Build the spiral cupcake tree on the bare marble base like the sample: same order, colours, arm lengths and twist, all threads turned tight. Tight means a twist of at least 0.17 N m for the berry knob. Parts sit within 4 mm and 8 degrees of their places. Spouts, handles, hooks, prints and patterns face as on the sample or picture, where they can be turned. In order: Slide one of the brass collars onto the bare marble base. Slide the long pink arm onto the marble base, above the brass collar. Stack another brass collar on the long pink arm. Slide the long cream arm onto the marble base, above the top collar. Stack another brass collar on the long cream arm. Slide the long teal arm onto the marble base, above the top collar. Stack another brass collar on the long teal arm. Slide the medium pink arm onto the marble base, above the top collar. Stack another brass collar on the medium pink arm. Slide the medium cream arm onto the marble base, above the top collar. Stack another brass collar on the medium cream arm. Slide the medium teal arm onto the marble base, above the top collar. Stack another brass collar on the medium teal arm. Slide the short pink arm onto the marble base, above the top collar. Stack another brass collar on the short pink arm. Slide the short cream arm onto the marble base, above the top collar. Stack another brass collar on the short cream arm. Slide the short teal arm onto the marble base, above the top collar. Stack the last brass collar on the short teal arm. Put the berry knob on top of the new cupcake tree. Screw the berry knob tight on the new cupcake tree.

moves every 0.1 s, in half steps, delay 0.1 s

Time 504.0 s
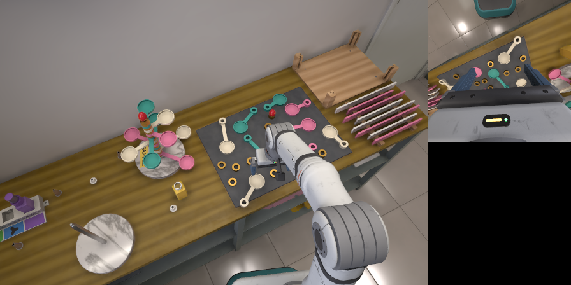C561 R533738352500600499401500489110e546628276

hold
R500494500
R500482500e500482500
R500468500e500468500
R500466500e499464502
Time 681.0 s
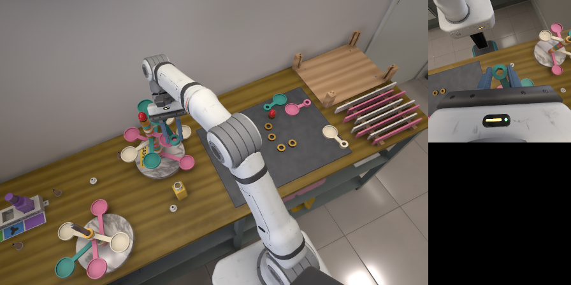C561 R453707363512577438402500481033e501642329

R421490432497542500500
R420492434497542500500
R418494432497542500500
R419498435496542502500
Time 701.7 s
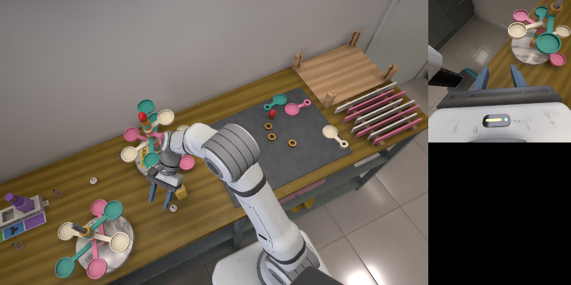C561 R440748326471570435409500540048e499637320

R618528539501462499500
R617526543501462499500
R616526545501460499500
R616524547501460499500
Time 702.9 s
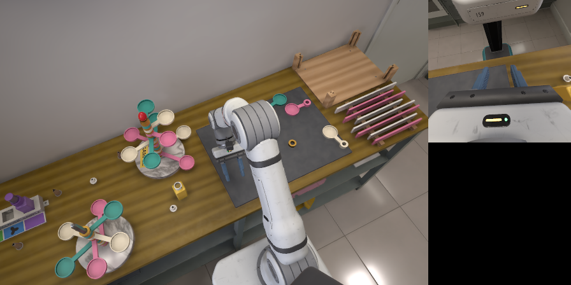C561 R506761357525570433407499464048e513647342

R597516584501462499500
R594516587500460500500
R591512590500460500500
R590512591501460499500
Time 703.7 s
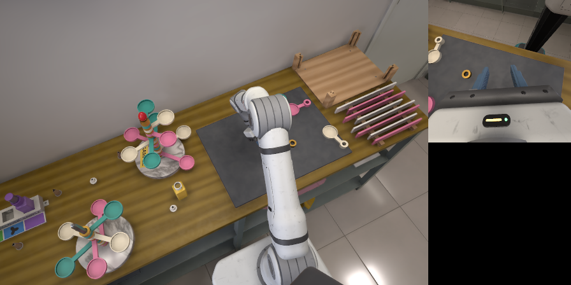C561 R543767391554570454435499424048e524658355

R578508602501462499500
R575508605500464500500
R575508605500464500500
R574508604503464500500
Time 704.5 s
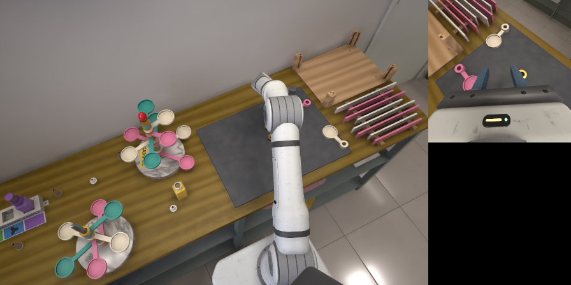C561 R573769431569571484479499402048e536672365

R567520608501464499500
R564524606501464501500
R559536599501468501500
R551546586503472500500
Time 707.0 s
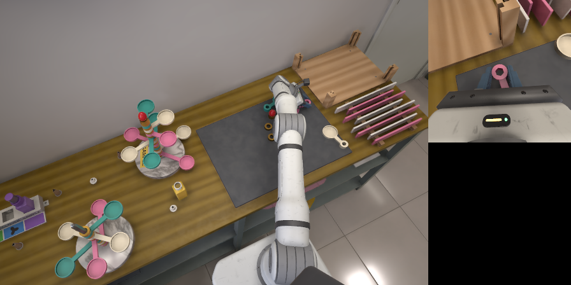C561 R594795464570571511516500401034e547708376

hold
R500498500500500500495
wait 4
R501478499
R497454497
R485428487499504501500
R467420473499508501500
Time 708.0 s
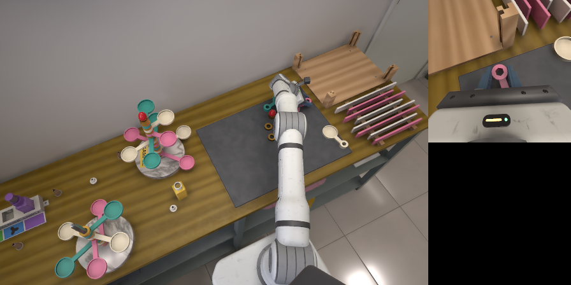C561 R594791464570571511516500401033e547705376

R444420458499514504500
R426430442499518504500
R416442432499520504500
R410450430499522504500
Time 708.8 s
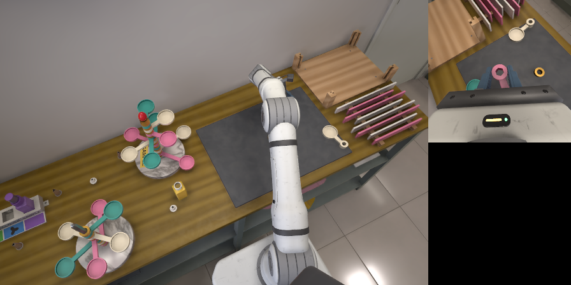C561 R568767444567574497495501400033e533674366

R404468427500524506500
R404468427500524506500
R404468425499524504500
R402468426499526504500
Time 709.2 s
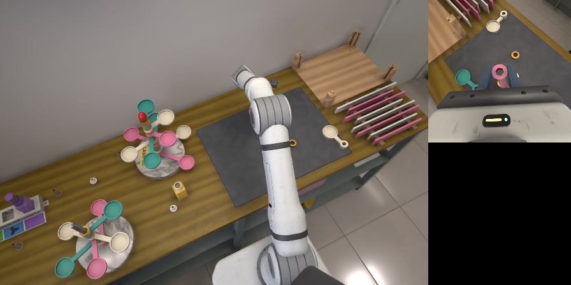C561 R547759428563576486478500403033e524664360

R401470427500526503500
R401468428502526504500
R400468429500526503500
R401468430500528503500
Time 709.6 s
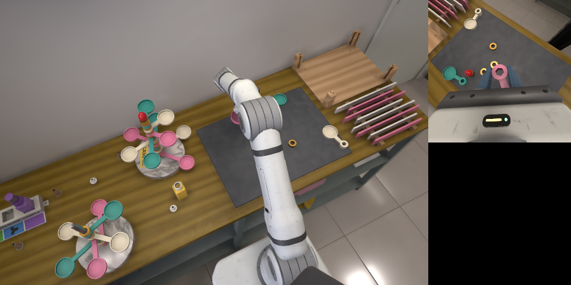C561 R528753414559577476462500408033e517657353

R399468433499530501500
R399466433499530501500
R397464432499530501500
R397464435499530499500
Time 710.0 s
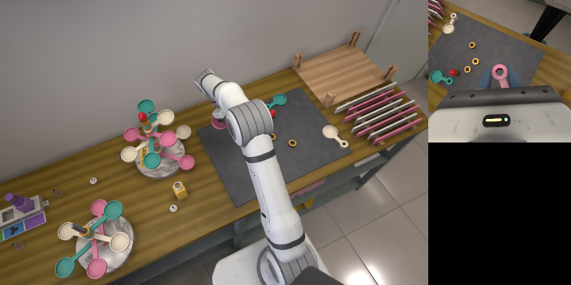C561 R509746400552578466445500417033e510653347

R396466436499530499500
R396468436496528499500
R399468433496528499500
R397468432496526499500
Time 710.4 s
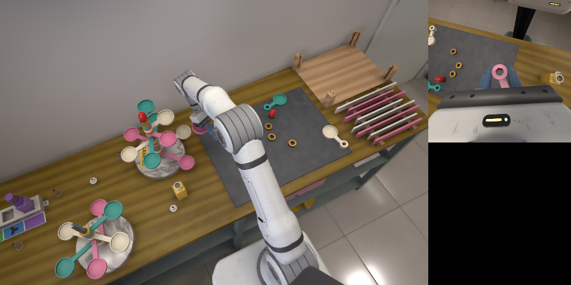C561 R488739387546577455430500429033e503651341

R397470432497526497500
R396472431496524499500
R398472430496524499500
R400472429497522500500
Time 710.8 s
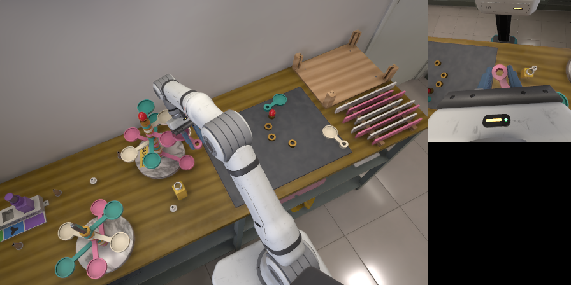C561 R468733373539575447419500442033e496651336

R400474429497522500500
R400474429497520500500
R400474429497520500500
R401476428497520500500
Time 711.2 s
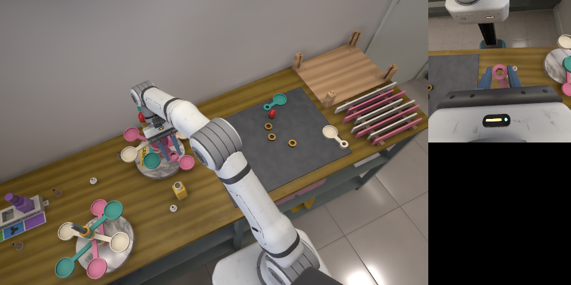C561 R449728359531574440411500454033e489650331

R400476426497520500500
R401476428497520500500
R401476427497520500500
R402478426497520500500
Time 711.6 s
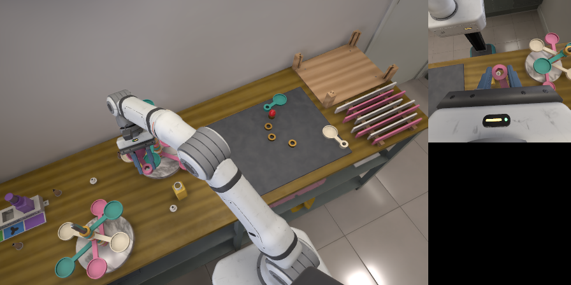C561 R429723345524573436406500466033e483651325

R402478426497518500500
R402480426497518500500
R401480425497518500500
R401482425497518500500
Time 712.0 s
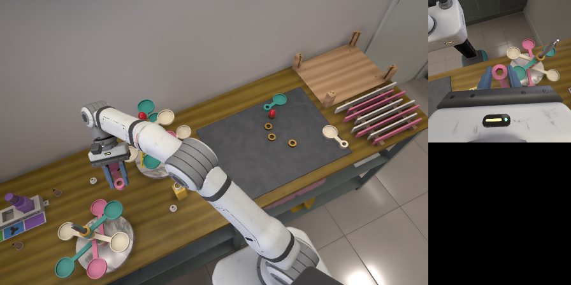C561 R410718330516572432403500477033e476654320

R401482425499518501500
R402486426499518501500
R405490426499516501500
R413498430497514500500
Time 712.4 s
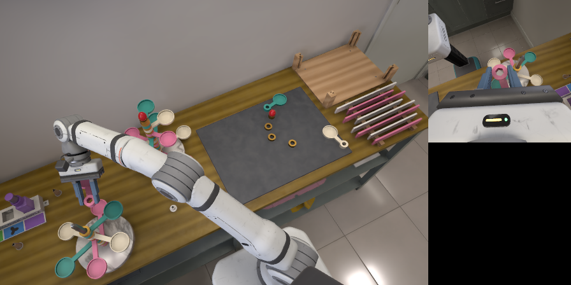C561 R391715315508571430401500489033e468659314

R436510445497510500500
R461520465499508501500
R485522484
R497518492
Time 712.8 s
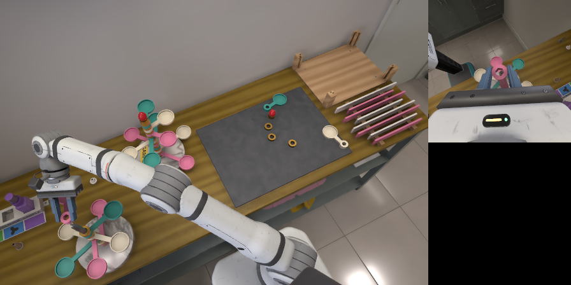C561 R378716304504570429400501496033e461665310

R500512497
hold
hold
hold
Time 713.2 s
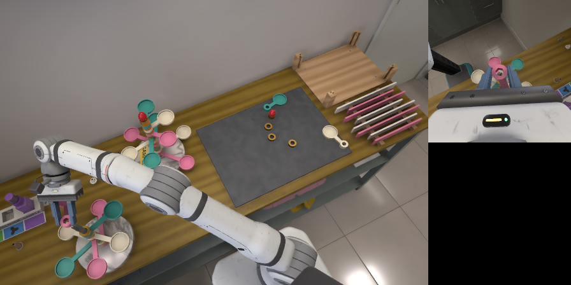C561 R377719303502570429400500497033e461665309

R503508497
R503520494
R503526494
R500528497
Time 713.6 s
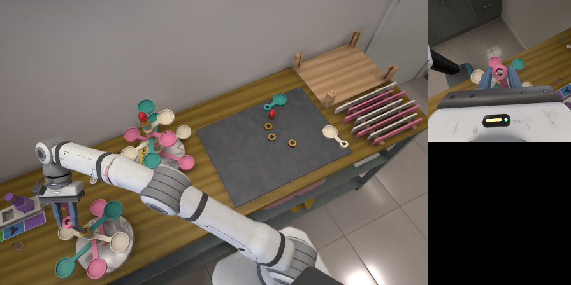C561 R377722302502570429400500497033e461665309

R501528499
R500528500
R500532500
R500540500
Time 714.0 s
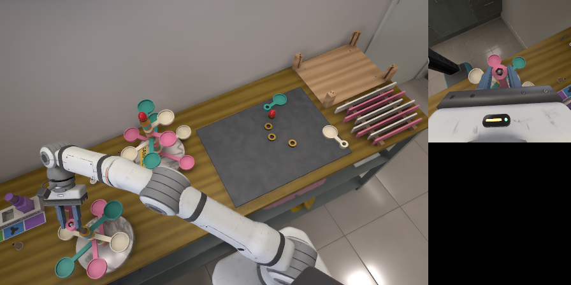C561 R377727302502570429400500497033e460666309

R500560500
R500574500
R500572500
R500556500
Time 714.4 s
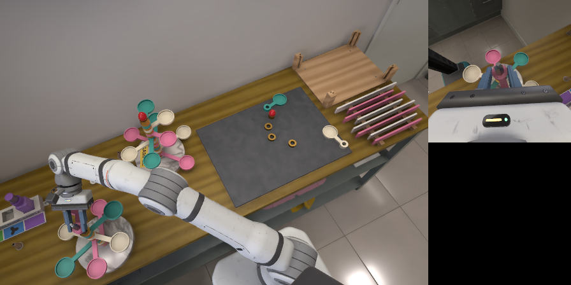C561 R377740302502570429400500497033e458669310

R500532500
R500520500
hold
hold
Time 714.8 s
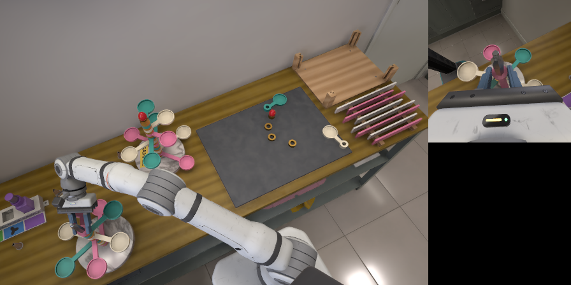C561 R377746302502570429400500497033e457673311

hold
R500500500500500500512
hold
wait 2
R500500500
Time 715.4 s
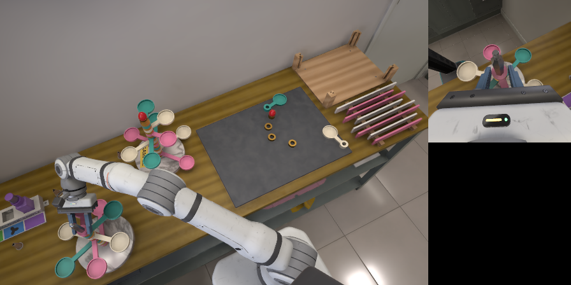C561 R377746302502570429400500497042e457673311

hold
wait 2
R500488518
R499478537
R503468556
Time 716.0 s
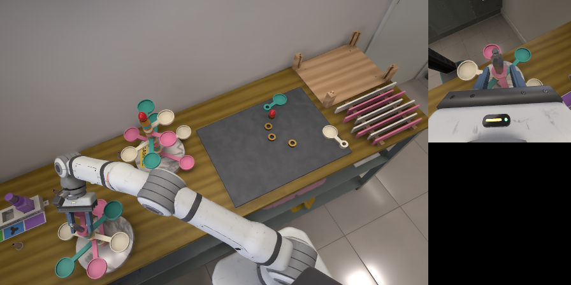C561 R377745304502570429400500497045e457673311

R511466563500502500503
R539470564500504500500
R570478566500508500500
R594486563500512500500
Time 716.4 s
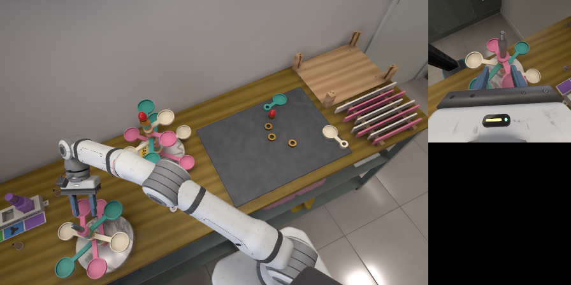C561 R381739316501570429400500499048e459673317

R601490558500514500500
R601496555501512499500
R602498554501512499500
R603500552500512500500
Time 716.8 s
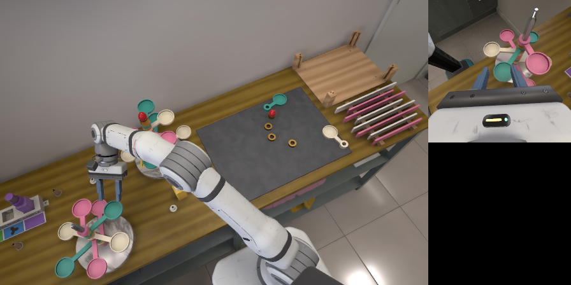C561 R399738326495570429400500507048e473658321

R603500552499514499500
R602502551499514499500
R602504551500514500500
R603504550500514500500
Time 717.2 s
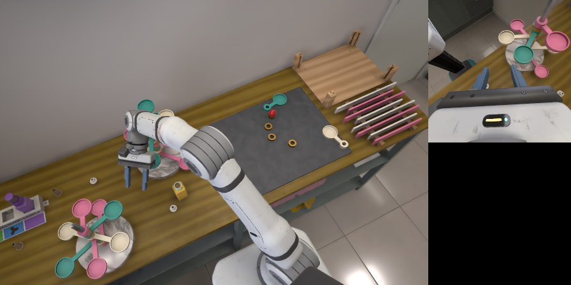C561 R422738338487570429402500518048e486649325

R605506551501514499500
R603508552501516499500
R601510553501516499500
R602512551499518499500
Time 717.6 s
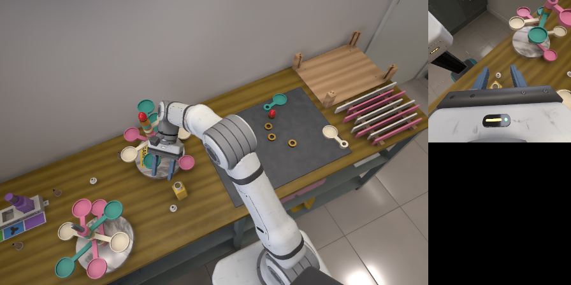C561 R442739348479570432404500529048e498643329

R602516551499518499500
R601520553500518500500
R599522554501518499500
R599524551501520499500
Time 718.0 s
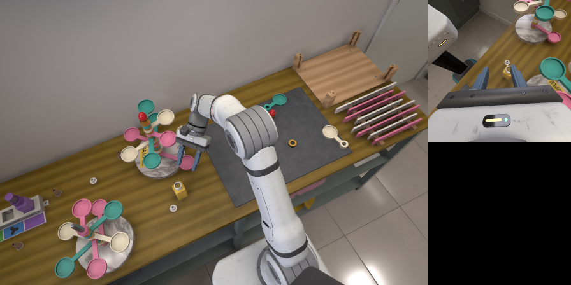C561 R462743359470570434409500541048e510641334

R599526551500520500500
R598530550500520500500
R598532550501520499500
R598534550501520499500
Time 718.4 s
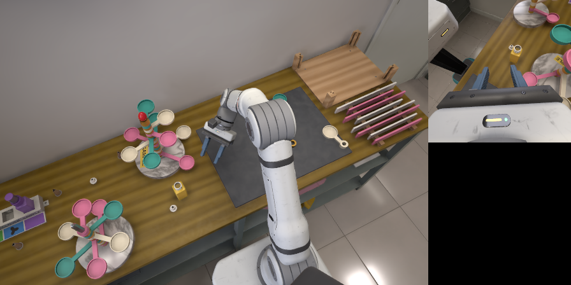C561 R482748369461569439416500554048e521643339

R599534548500518500500
R600534550500518500500
R600534547501516499500
R602532545501516499500
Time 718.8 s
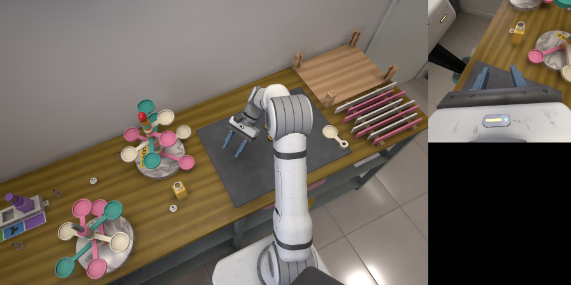C561 R502755379454569445423500564048e532647346

R600532547501516499500
R600534547499516499500
R602534545499514499500
R600534544501514499500
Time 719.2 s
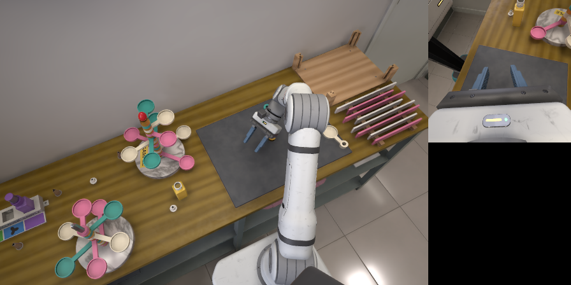C561 R522762389448570450431500572048e545653352

R600534544501514499500
R600536544501514499500
R602536545500514500500
R602538545501514499500
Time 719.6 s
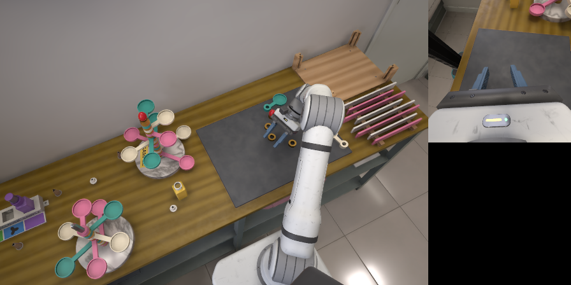C561 R542769398444570456438500579048e558662358

R600540541501514499500
R594546539501512499500
R584548535500510500500
R557548527500506500500
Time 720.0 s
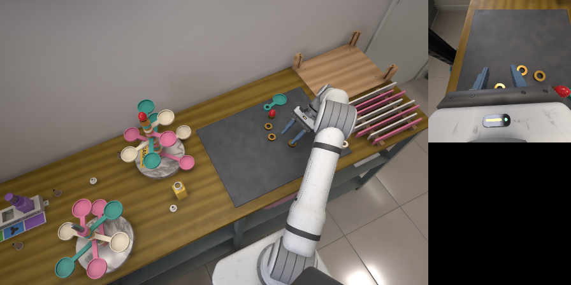C561 R559776405441570461445500583048e570674361

R529542513
R507532504
R500522500
R500510500
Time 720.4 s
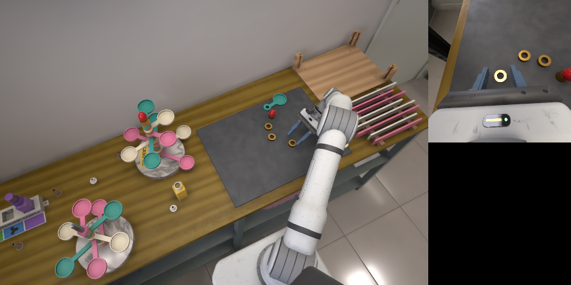C561 R567784409440570462447500585048e575685364

hold
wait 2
R500500500
R500508500
R499522499
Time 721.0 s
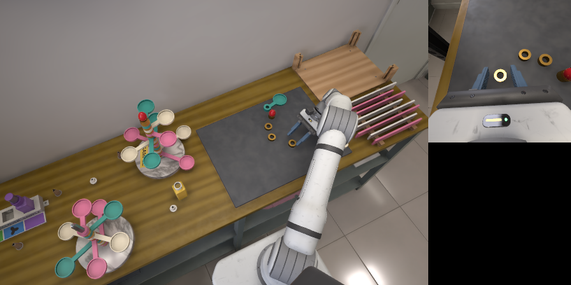C561 R567785409440570462447500585048e575685364

R499534499
R500538500
R500532500
R501524499
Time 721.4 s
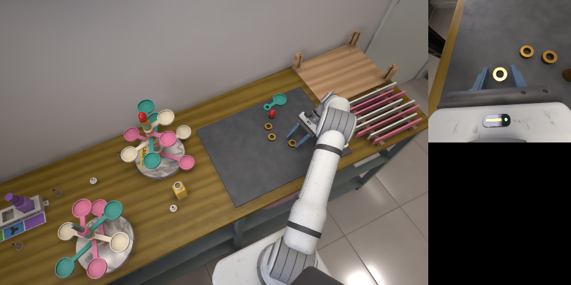C561 R567790409440570462447500585048e576689365

R500514500
hold
hold
hold
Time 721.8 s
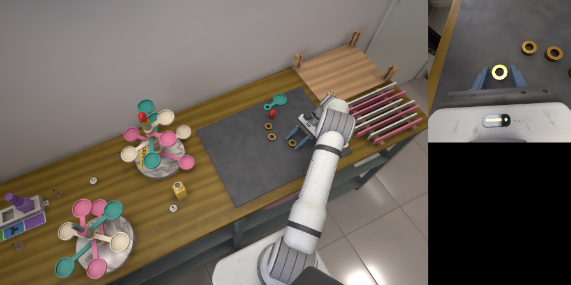C561 R567795409440570462447500585048e576692366

R501498499500502500480
hold
hold
hold
hold
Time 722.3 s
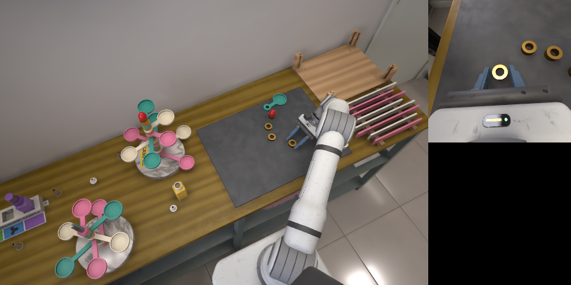C561 R567794409439570463448500585038e576691366

hold
hold
R500500500500500500494
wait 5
R500480500
R496456499
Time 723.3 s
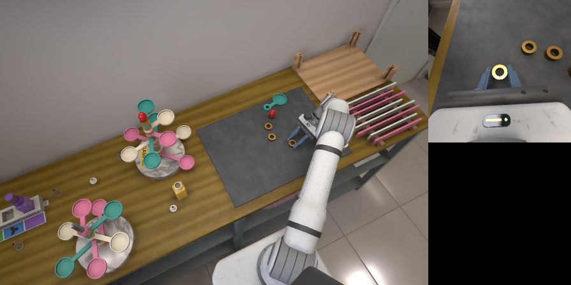C561 R567794409439570463448500585033e576692366

R484430491
R465422479
R439428467
R417440455
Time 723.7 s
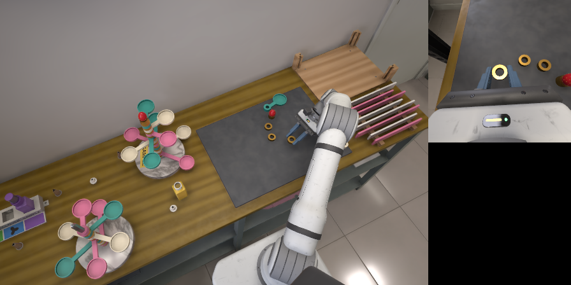C561 R564783407440570463448500585033e574681363

R405452447
R404460446
R402466444
R401470446
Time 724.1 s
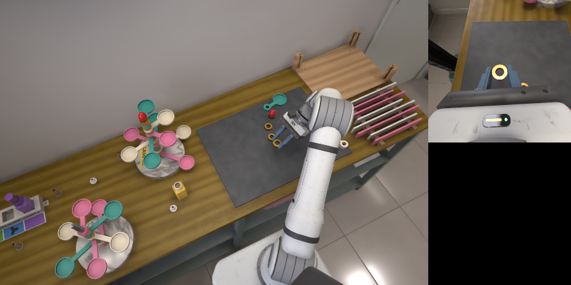C561 R544772396440571463448500585033e564664357

R399470445
R399472445
R399474445
R399474445
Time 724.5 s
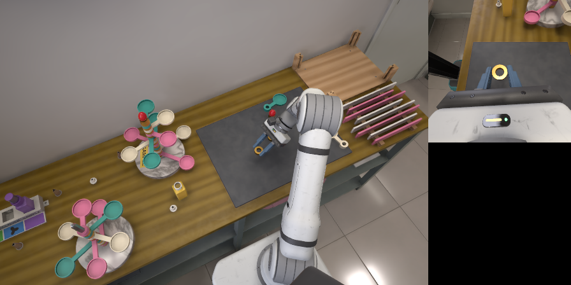C561 R524767385440571463448500585033e552653351

R399474445
R399472445
R401472446
R401470446500502500500
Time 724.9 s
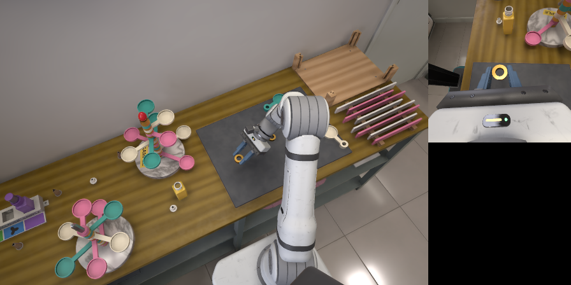C561 R506762375440571463448500585033e541644344

R401468446
R401466446
R401466446
R401464446
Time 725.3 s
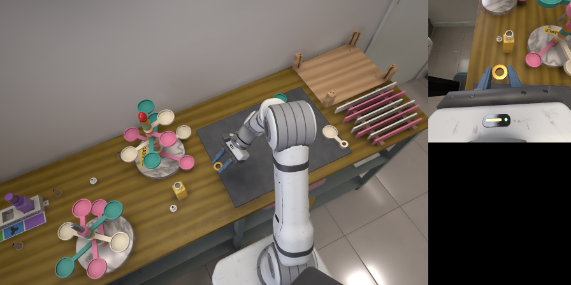C561 R484756362440571463448501586033e530637335

R401462446500502503500
R402460447
R405460447499502501500
R404458449500502500500
